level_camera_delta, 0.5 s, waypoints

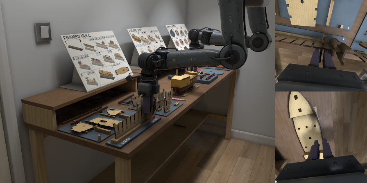R 340 334 1614, 0 100 -1, 86 0 -51, 16. L 44 399 1086, 0 100 -1, 52 0 86, 16. Base. Camera 1277, 0 28 96, 100 1 0

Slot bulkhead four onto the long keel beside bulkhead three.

L500435512500504500500 B500500500
